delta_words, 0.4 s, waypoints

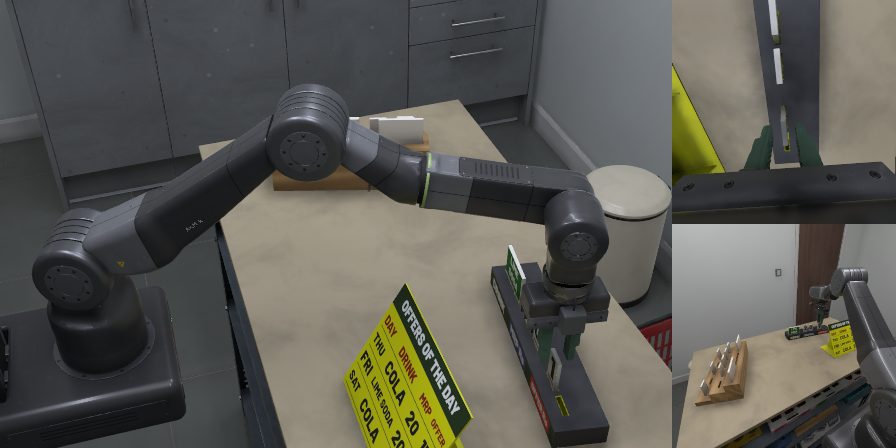R 283 948 902, 0 100 0, 99 0 11, 26. Base. Camera 1047, -2 62 79, 100 4 0

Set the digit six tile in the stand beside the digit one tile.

R left 23 up 35 away 62 cw 5 B500500500
